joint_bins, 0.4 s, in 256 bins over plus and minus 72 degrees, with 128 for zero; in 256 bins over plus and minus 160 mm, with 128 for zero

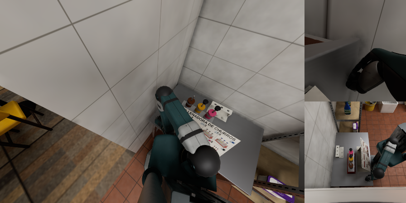R joints -36 87 127 -97 -67, 372 196 14, 82 -9 -57, 11 99 0, 12, tips 14 28 124, 15 65 125, 7 45 63. Torso joints 755. Base. Camera 5 189 931, 49 12 -86, 24 -97 0

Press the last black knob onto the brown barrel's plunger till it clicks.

128 128 128 128 128 56 127 114 130 127 142 130 128 128 129 128 128 128 128
